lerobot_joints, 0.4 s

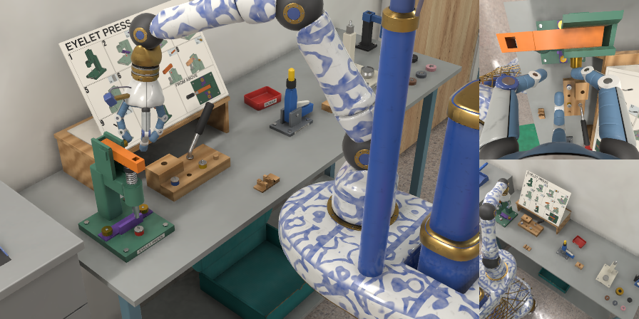R joints -27 22 2 88 9 64 58, 484 270 236, 1 18 -98, 83 -55 -9, 45, tips 0 -30 146, 28 14 146, -26 15 146. Torso joints 504. Base. Camera -542 1037 1033, 57 -60 -56, -74 -68 -2
{"j1.pos": -26.5, "j2.pos": 22.2, "j3.pos": 2.0, "j4.pos": 88.3, "j5.pos": 9.1, "j6.pos": 64.1, "j7.pos": 58.4, "grip.pos": 32, "thumb_x.pos": 0.0, "thumb_y.pos": -30.4, "thumb_z.pos": 146.5, "index_x.pos": 28.0, "index_y.pos": 13.7, "index_z.pos": 146.4, "middle_x.pos": -25.9, "middle_y.pos": 15.1, "middle_z.pos": 146.4, "t1.pos": 504.1, "forward.pos": 0.0, "left.pos": 0.0, "turn_left.pos": 0.0}

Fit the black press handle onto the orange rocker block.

{"j1.pos": -19.0, "j2.pos": 16.0, "j3.pos": 0.3, "j4.pos": 96.9, "j5.pos": 11.1, "j6.pos": 63.1, "j7.pos": 47.8, "grip.pos": 32, "thumb_x.pos": 0.0, "thumb_y.pos": -30.5, "thumb_z.pos": 146.4, "index_x.pos": 27.5, "index_y.pos": 14.4, "index_z.pos": 146.7, "middle_x.pos": -26.3, "middle_y.pos": 15.2, "middle_z.pos": 146.5, "t1.pos": 504.1, "forward.pos": 0.0, "left.pos": 0.0, "turn_left.pos": 0.0}
